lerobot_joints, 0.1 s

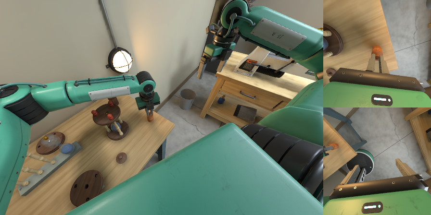R joints 150 82 -128 122 -73 104 -141, 408 -436 280, 0 0 -100, 0 -100 0, 110. L joints 90 0 -98 93 89 -82 88, 471 -142 77, 0 0 -100, -10 -100 0, 13. Torso joints 599. Base. Camera 122 -38 564, 56 -29 -78, -46 -89 0
{"right_j1.pos": 149.7, "right_j2.pos": 82.3, "right_j3.pos": -128.0, "right_j4.pos": 121.7, "right_j5.pos": -72.6, "right_j6.pos": 104.4, "right_j7.pos": -140.9, "right_grip.pos": 100, "left_j1.pos": 90.3, "left_j2.pos": -0.4, "left_j3.pos": -97.9, "left_j4.pos": 93.2, "left_j5.pos": 89.5, "left_j6.pos": -81.8, "left_j7.pos": 88.1, "left_grip.pos": 11, "t1.pos": 599.1, "forward.pos": 0.0, "left.pos": 0.0, "turn_left.pos": 0.0}

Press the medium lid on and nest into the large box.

{"right_j1.pos": 149.7, "right_j2.pos": 82.2, "right_j3.pos": -128.0, "right_j4.pos": 121.6, "right_j5.pos": -72.6, "right_j6.pos": 104.3, "right_j7.pos": -141.0, "right_grip.pos": 100, "left_j1.pos": 89.7, "left_j2.pos": -0.4, "left_j3.pos": -98.4, "left_j4.pos": 92.9, "left_j5.pos": 88.9, "left_j6.pos": -81.3, "left_j7.pos": 87.9, "left_grip.pos": 0, "t1.pos": 599.1, "forward.pos": 0.0, "left.pos": 0.0, "turn_left.pos": 0.0}
